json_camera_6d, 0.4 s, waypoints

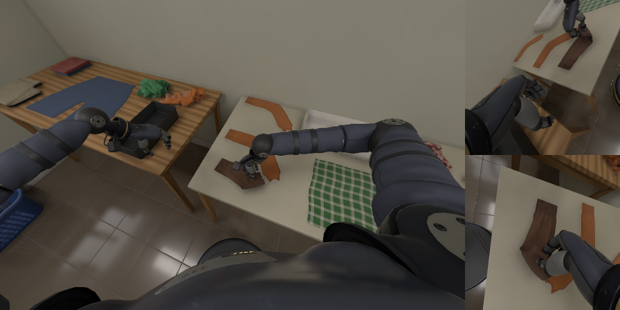R 81 96 666, 27 79 55, -54 -34 77, 1, tips 17 43 122, 16 60 126, 4 57 125, -13 52 122, -28 54 109. L -289 -21 614, 0 58 82, -82 47 -33, 50, tips 15 -14 124, 21 -79 126, 4 -79 125, -13 -79 122, -28 -82 109. Base. Head -12 55. Camera 1468, 0 -57 -82
{"right": {"position": [0.081, 0.096, 0.666], "rotation": [-0.795, 0.504, -0.337, -0.542, -0.343, 0.767], "gripper": 0.001, "thumb": [0.017, 0.043, 0.122], "index": [0.016, 0.060, 0.126], "middle": [0.004, 0.057, 0.125], "ring": [-0.013, 0.052, 0.122], "little": [-0.028, 0.054, 0.109]}, "left": {"position": [-0.289, -0.021, 0.614], "rotation": [0.576, 0.666, -0.474, -0.817, 0.472, -0.330], "gripper": 0.050, "thumb": [0.015, -0.014, 0.124], "index": [0.021, -0.079, 0.126], "middle": [0.004, -0.079, 0.125], "ring": [-0.013, -0.079, 0.122], "little": [-0.028, -0.082, 0.109]}, "base": [0.000, 0.000, 0.000], "head": [-0.210, 0.961]}

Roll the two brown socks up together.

{"right": {"position": [0.071, 0.088, 0.674], "rotation": [-0.719, 0.573, -0.394, -0.558, -0.138, 0.818], "gripper": 0.000, "thumb": [0.020, 0.075, 0.104], "index": [0.020, 0.036, 0.116], "middle": [0.005, 0.046, 0.120], "ring": [-0.013, 0.052, 0.121], "little": [-0.028, 0.053, 0.109]}, "left": {"position": [-0.289, -0.021, 0.614], "rotation": [0.576, 0.666, -0.474, -0.817, 0.472, -0.330], "gripper": 0.050, "thumb": [0.015, -0.014, 0.124], "index": [0.021, -0.080, 0.126], "middle": [0.004, -0.079, 0.125], "ring": [-0.013, -0.079, 0.122], "little": [-0.028, -0.082, 0.109]}, "base": [0.000, 0.000, 0.000], "head": [-0.209, 0.961]}
